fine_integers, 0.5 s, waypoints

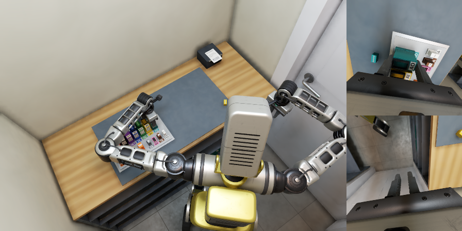R 409 -201 185, 0 0 -100, 70 72 0, 20. L 351 413 85, 1 0 -100, -75 -66 -1, 55. Base. Camera -249 120 1301, 46 13 -88, 15 -99 -6
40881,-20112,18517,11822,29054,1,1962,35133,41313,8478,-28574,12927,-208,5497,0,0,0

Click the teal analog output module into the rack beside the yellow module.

41047,-19978,18459,11831,29068,-44,1962,35185,41314,8024,-28624,12960,-159,4600,6,-2,-7
